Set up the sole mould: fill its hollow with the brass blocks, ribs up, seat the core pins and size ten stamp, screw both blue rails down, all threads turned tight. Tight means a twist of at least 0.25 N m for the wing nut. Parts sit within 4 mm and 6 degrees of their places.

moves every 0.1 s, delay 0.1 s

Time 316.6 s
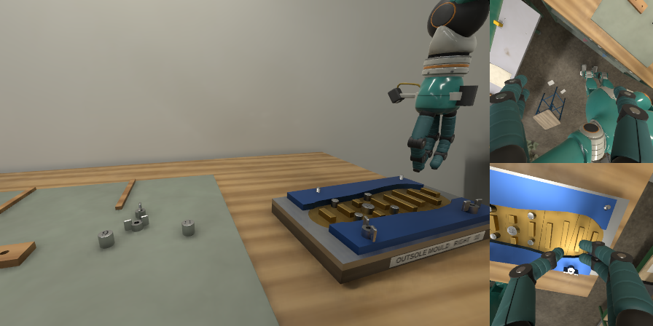C516 R582528353500600501583500556022t500480646i512519647m488519646e598420300 L404436203500600500569500572126t500575645i512426647m488426647e418414141 E454516

hold
hold
hold
R501499499
hold
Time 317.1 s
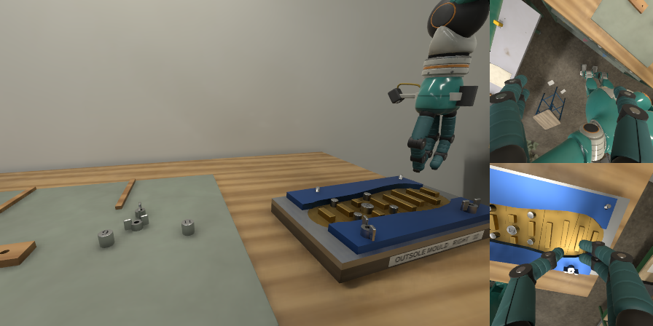C516 R582528353500600500583500556022t500480646i512519647m488519646e598420299 L404437203500600500569500572126t500575645i512426647m488426647e419414140 E454516

hold
R493500500500495500500
R483500499500489500500
R468501499500480500500
R455501498500472500500
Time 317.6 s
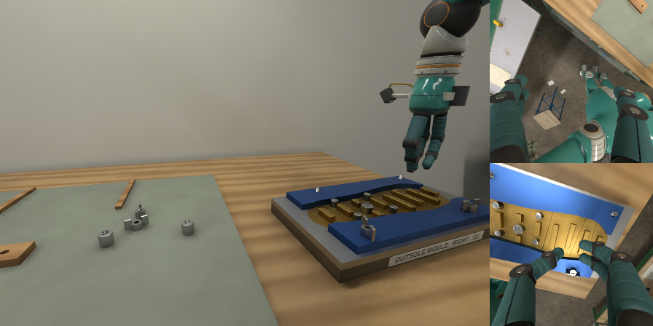C516 R575528353500600501573500569022t500480646i512519647m488519646e598421300 L404437203500600500569500572126t500575645i512426647m488426647e419414140 E454516

R443501498500464500500
R437502498499460500500
R443502498499464500500
R452502498500470500500
R456502498500472500500
